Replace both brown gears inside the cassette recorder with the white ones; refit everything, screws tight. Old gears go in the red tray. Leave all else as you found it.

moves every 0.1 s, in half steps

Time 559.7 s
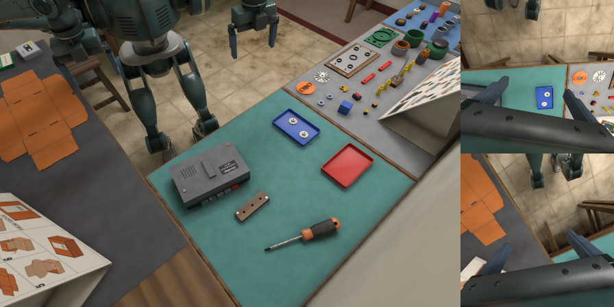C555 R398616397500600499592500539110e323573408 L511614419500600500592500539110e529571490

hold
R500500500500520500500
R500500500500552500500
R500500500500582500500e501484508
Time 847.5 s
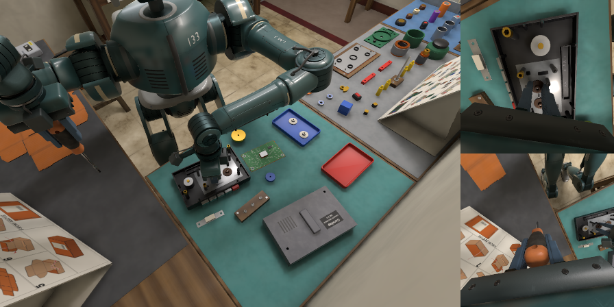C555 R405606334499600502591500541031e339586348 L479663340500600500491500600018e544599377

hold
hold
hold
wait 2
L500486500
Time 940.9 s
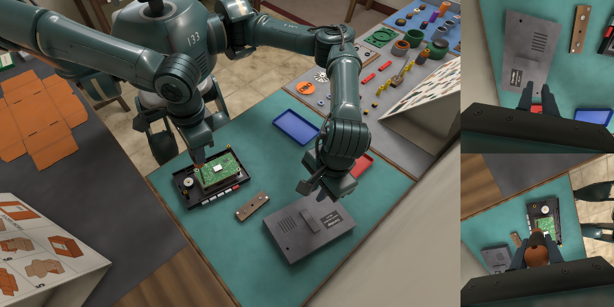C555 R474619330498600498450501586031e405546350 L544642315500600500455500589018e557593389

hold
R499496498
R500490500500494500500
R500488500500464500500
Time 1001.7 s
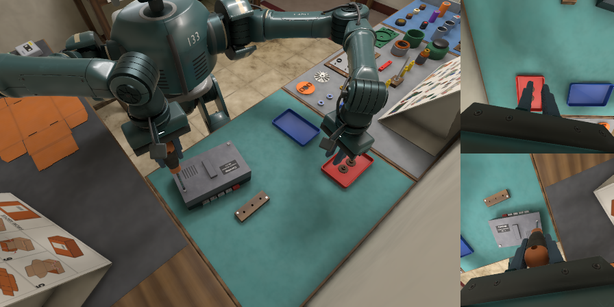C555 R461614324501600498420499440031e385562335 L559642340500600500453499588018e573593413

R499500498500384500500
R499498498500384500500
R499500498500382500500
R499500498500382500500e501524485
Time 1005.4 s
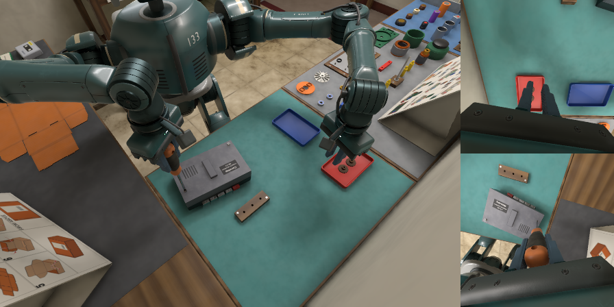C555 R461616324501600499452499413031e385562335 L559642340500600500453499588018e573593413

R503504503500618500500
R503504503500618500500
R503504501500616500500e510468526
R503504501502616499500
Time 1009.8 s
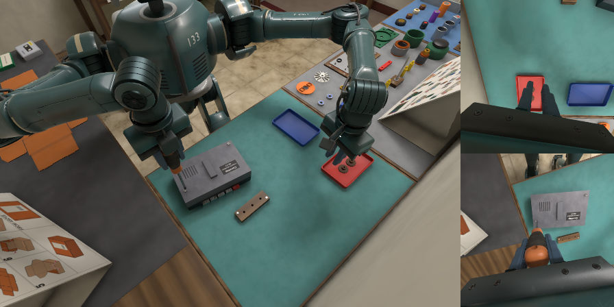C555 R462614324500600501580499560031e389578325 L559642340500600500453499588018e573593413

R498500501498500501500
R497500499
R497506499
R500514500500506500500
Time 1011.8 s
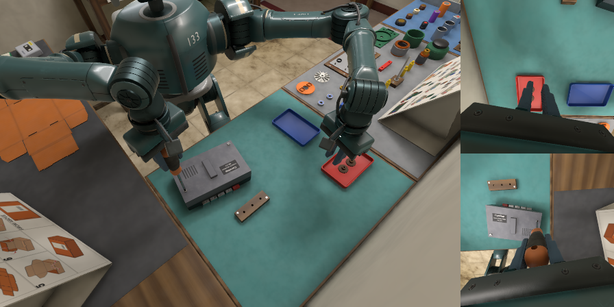C555 R461616324501600498427499432031e385561335 L559642340500600500453500588018e573593413

R503504501502618499500
R503504501500616500500e509468524
R504504500500616500500
R504504500500618500500
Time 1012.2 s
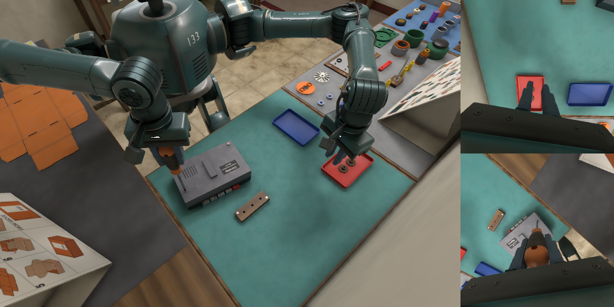C555 R461616324500600497400500509031e387554340 L559642340500600500453500588018e573593413

R504504499500618500500e516468530
R504504499500616500500
R501504497500606500500e510486515
R501504497500590500500
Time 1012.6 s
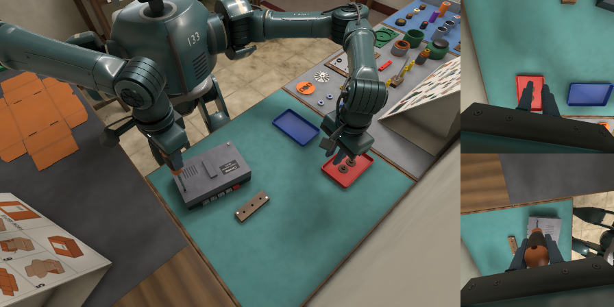C555 R462616324499600498435501576031e390549345 L559642340500600500453500588018e573593413

R501504497500554500500
hold
hold
hold
R500496500
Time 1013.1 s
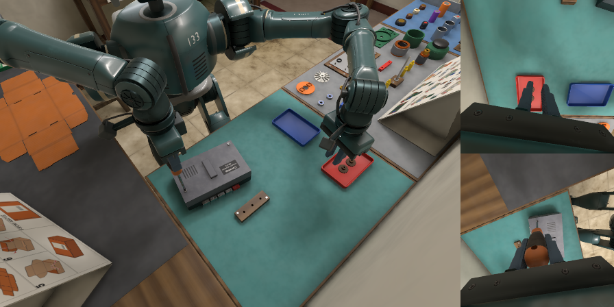C555 R462616324499600498449501586031e391548346 L559642340500600500453500588018e573593413

R500488500500494500500
R498488501499464498500
R499494503499432498500
R496500501500404500500
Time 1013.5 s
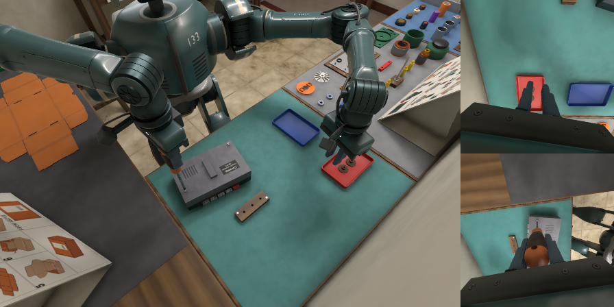C555 R462614324500600497424502565031e389550345 L559642340500600500453500588018e573593413

R498500501500392500500
R498500501500384500500
R498500501500384500500
R497500499498384501500e490526478
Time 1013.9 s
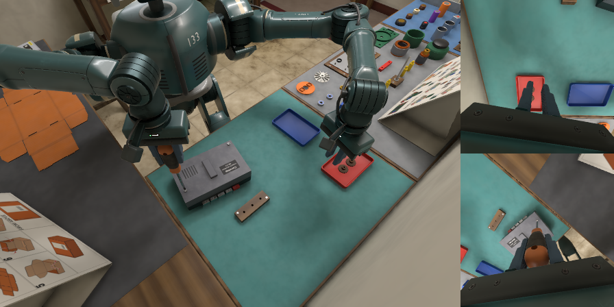C555 R461615324501600498401500488031e386557338 L559642340500600500453500588018e573593413

R497500499498384501500
R497500499500384500500
R499500498500384500500
R499500498500384500500e495526482
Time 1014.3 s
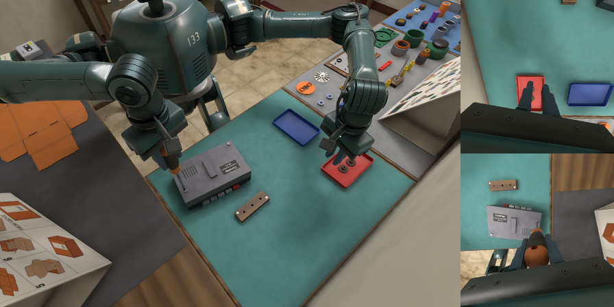C555 R461615324502600498442499418031e385563334 L559642340500600500453499588018e573593413

R499498498500384500500
R499500498500382500500
R501500497500384500500e501526485
R501500497500382500500
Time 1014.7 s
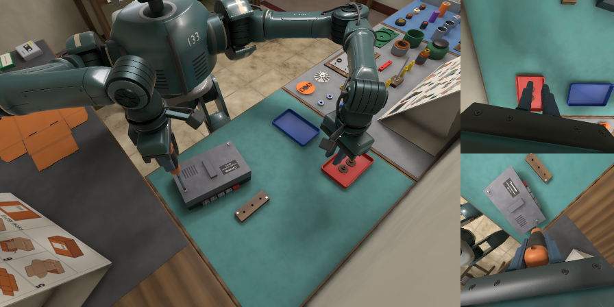C555 R461614324502600499522499403031e385569330 L559642340500600500453499588018e573593413

R502500499500384500500
R501500497500384500500e506522487
R502500499500382500500
R502498499500382500500
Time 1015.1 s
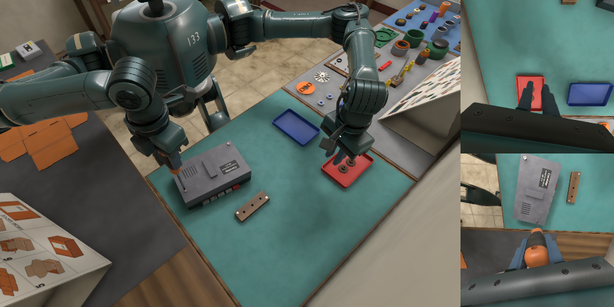C555 R461615324501600500587499451031e386574327 L559642340500600500453500588018e573593413

R504500500500384500500
R504500499500382500500e509520490
R503500501500386500500
R503500501499396498500e507512495
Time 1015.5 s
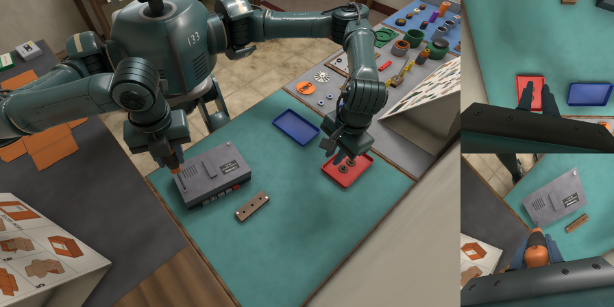C555 R462615324500600501595500531031e388578325 L559642340500600500453500588018e573593413

R503500501500412500500e501496502
R501500502500446500500
R501498502e498488505
hold
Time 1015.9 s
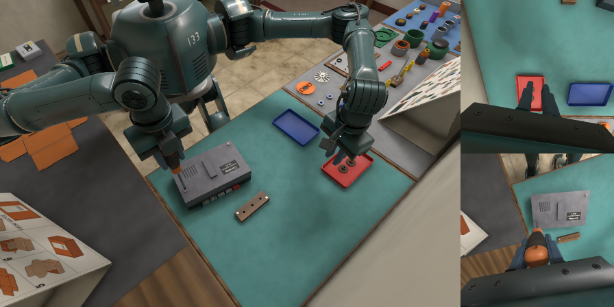C555 R462615324500600501580500560031e388577326 L559642340500600500453499588018e573593413

hold
R499500498500500500500
hold
R499508498498500501500
R500514500498506501500
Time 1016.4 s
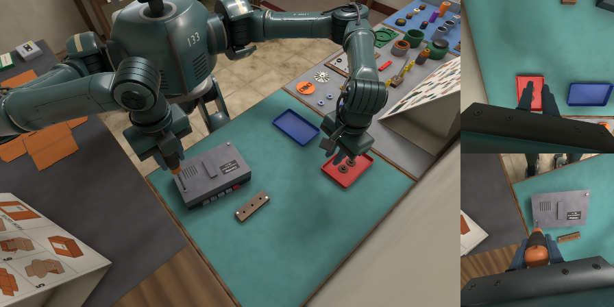C555 R462615324500600500580500560031e388577326 L559642340500600500453499588018e573593413

R500512500500534500500
R497506499500568500500
R497504499500596500500
R497504499500610500500e491478510
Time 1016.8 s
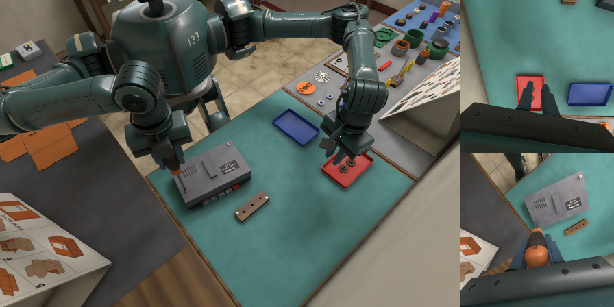C555 R462616324500600500597500522031e387576326 L559642340500600500453500588018e573593413

R498504501501616502500
R498504501501618502500
R498504501500618500500e492478514
R497504503500618500500
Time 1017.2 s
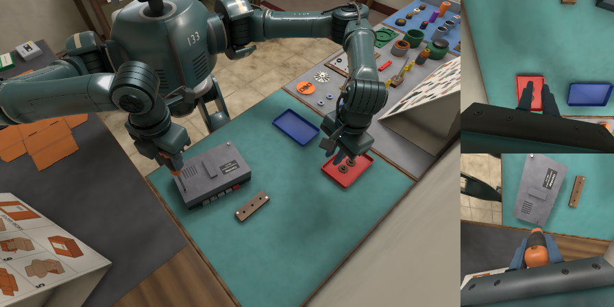C555 R461616323501600500582499443031e386571329 L559642340500600500453499588018e573593413

R499504503500616500500
R499504503502616499500e496472517
R501504502502618499500
R501504504500618500500
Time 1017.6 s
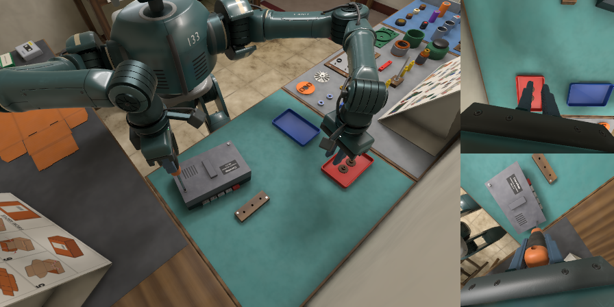C555 R461616324502600500513499401031e385566332 L559642340500600500453500588018e573593413

R501504504500618500500
R503504501502616499500e503470520
R503504501502616499500
R503504503500618500500
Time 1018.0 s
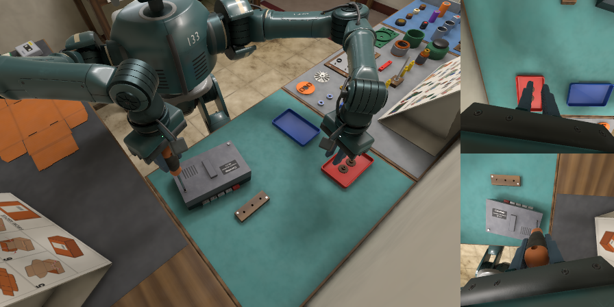C555 R461616324501600499435500424031e385560336 L559642340500600500453500588018e573593413

R503504503500618500500
R504504500500618500500e511466528
R504504500500618500500
R504504500500616500500
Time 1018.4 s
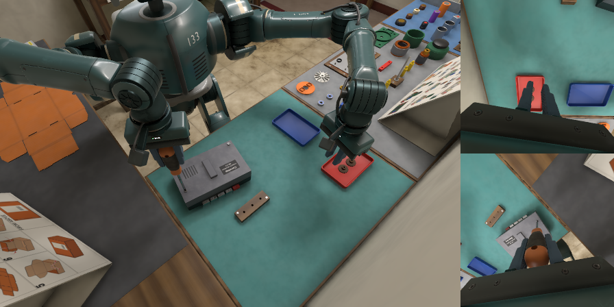C555 R461616324500600498400500499031e388553341 L559642340500600500453500588018e573593413

R504504499499616498500
R503504497499616498500e511482517
R503502497500606500500e507492508
R503502497498588501500e504500499
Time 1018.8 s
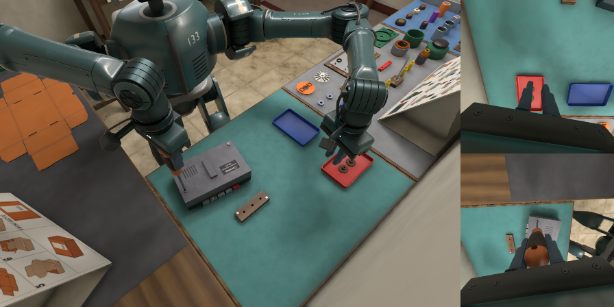C555 R462616324500600498429501571031e390549345 L559642340500600500453500588018e573593413

R501502497497554499500
R499502498497522499500
hold
hold
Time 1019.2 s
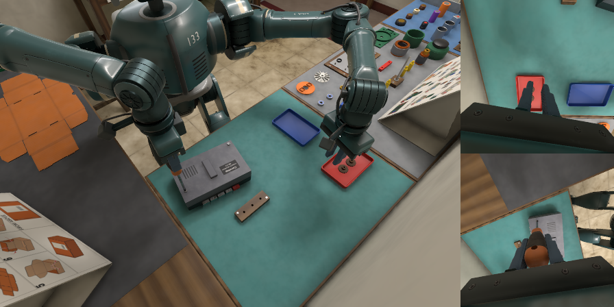C555 R462616324500600498449502586031e390549345 L559642340500600500453500588018e573593413

R502496499500498500500
R500488500500492500500
R501488502500464500500
R499494503498432501500
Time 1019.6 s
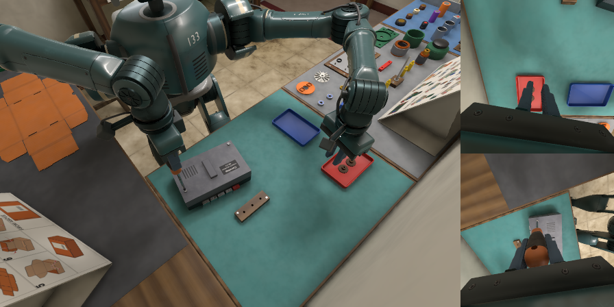C555 R462614324499600498440501580031e390550344 L559642340500600500453499588018e573593413

R498500501500406500500
R498500501500390500500
R498500501499384498500
R498500501499382498500e488528479
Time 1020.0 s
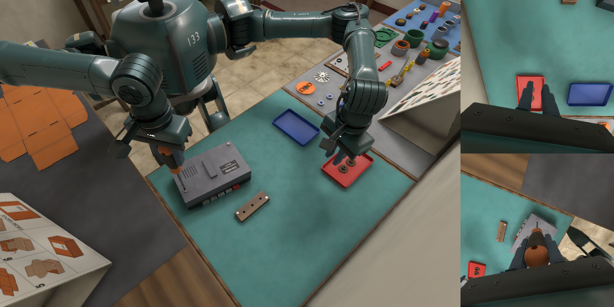C555 R462615324500600497402501519031e387556339 L559642340500600500453499588018e573593413

R497500499500384500500
R497498499498384501500
R497500499498384501500
R497500499500384500500e495528481
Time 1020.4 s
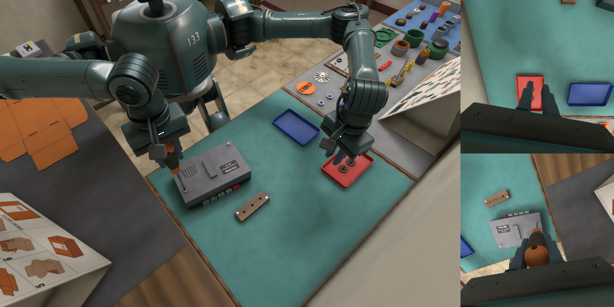C555 R461615324501600497420499440031e385562334 L559642340500600500453499588018e573593413

R499500498500382500500
R499500498500382500500
R499500498500384500500e501526485
R501500497500384500500
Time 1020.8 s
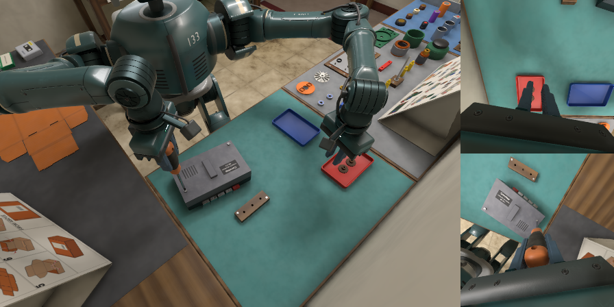C555 R461615324502600499491499400031e385568331 L559642340500600500453500588018e573593413

R501498497500384500500
R501500497500384500500e504522488
R502500499500384500500
R502500499500382500500
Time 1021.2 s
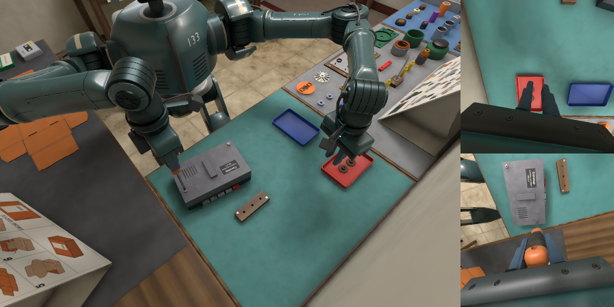C555 R461615324502600500568499427031e386573328 L559642340500600500453499588018e573593413

R502500499500384500500
R502500499500384500500e507518491
R504500500497384499500
R503500501497384499500
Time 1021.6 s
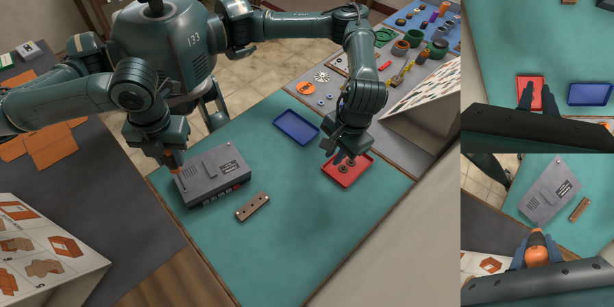C555 R462615324501600500600499501031e387578326 L559642340500600500453500588018e573593413

R503500501500394500500e507508495
R503500501501412502500e503490503
R503498501500446500500
R500500500500478500500
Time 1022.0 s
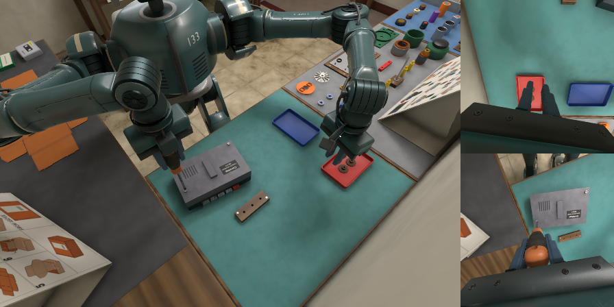C555 R462615324500600500581500558031e389578325 L559642340500600500453500588018e573593413

hold
hold
hold
R498502501498500501500
R498512501
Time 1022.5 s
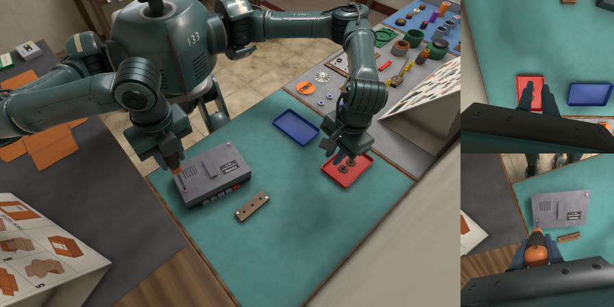C555 R462615324500600500580500560031e388578325 L559642340500600500453499588018e573593413

R500522500500504500500
R500518500500526500500
R500514500501550502500
R499514498501580502500e494486507
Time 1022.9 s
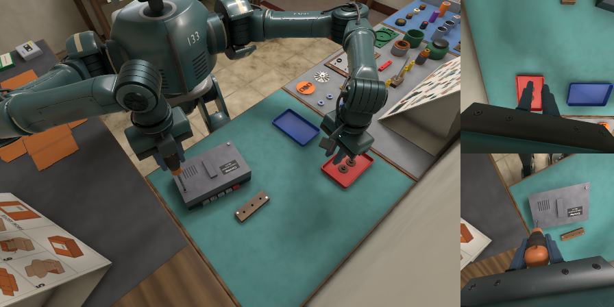C555 R462616324500600500589500545031e388578325 L559642340500600500453500588018e573593413

R497514499501600502500e493482509
R497514499500612500500e490484508
R498514501500614500500e490484508
R498514501502614499500e493482509
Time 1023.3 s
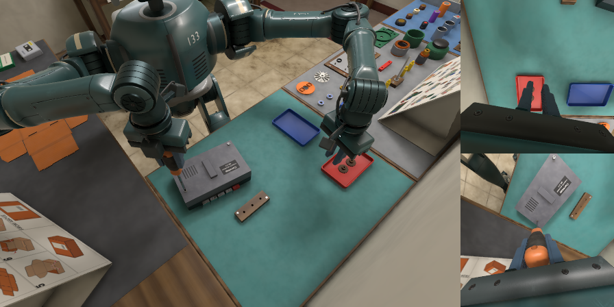C555 R462616324501600500596499472031e386574327 L559642340500600500453500588018e573593413

R498514501502614499500e494482511
R498514501502614499500e494482511
R499514503502614499500e495482510
R501514502502614499500e496480512
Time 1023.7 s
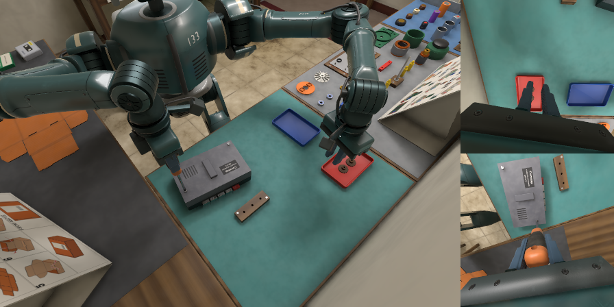C555 R461616324501600499546499411031e385569330 L559642340500600500453500588018e573593413

R501514502502614499500
R501514504502614499500
R501514504502612499500
R503514503502614499500e505474518
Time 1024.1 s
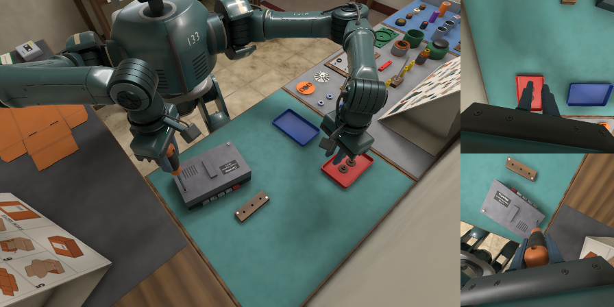C555 R461616324502600498468499405031e385564333 L559642340500600500453500588018e573593413

R503514501502614499500e505470519
R504514500502614499500e507472519
R504514500502612499500e507476519
R504514500500594500500e508480516
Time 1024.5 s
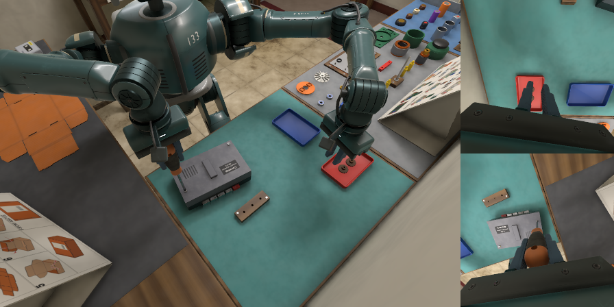C555 R461616324501600498410500457031e386558338 L559642340500600500453500588018e573593413

R503514501499570498500e505484513
R502514499499540498500
R502514499502516499500
hold
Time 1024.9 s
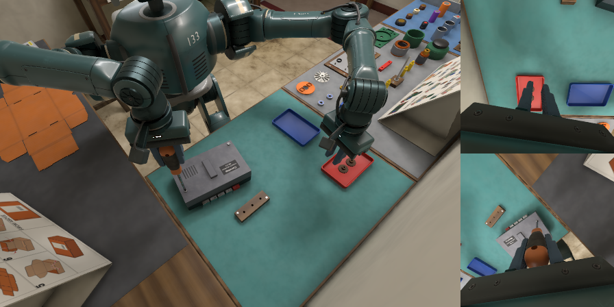C555 R461616325500600497401500489031e387555340 L559642340500600500453500588018e573593413

hold
R502514499499530498500
R502514499499564498500
R502514499499592498500
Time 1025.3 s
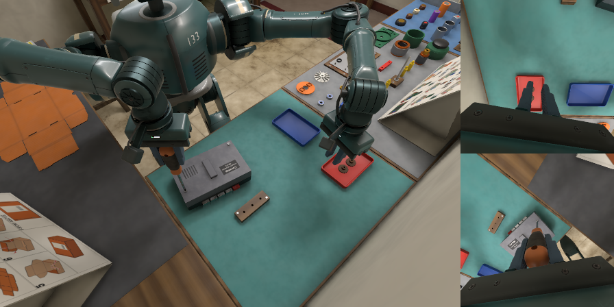C555 R461616325500600497400500510031e388554341 L559642340500600500453500588018e573593413

R504514500500606500500
R504514499500602500500
R504514499500584500500e510490509
R501514497499552498500e501502497
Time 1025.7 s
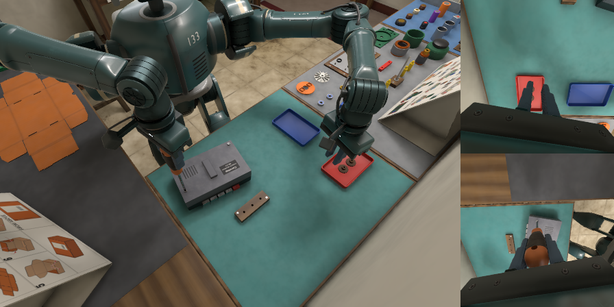C555 R462616325499600496427502568031e390549345 L559642340500600500453500588018e573593413

hold
hold
hold
R499512498502500499500
R499510498502496499500
